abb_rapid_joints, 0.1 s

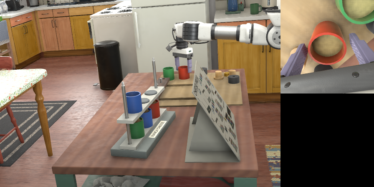R joints 4 95 99 78 83 83 48, 687 -404 918, 0 0 -100, 78 -62 0, 79. Torso joints 680. Base. Camera 447 1695 1501, 22 -92 -31, -98 -20 -10
MoveAbsJ [3.6,94.8,98.8,78.1,83.4,82.6,47.7], vmax, fine, tool0;
g_MoveTo 78.8;
Set_torso [679.6];
Set_base [0.0,0.0,0.0];

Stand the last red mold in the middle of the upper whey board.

MoveAbsJ [3.5,94.8,98.8,78.2,83.4,82.6,47.7], vmax, fine, tool0;
g_MoveTo 57.8;
Set_base [-0.1,0.1,0.0];
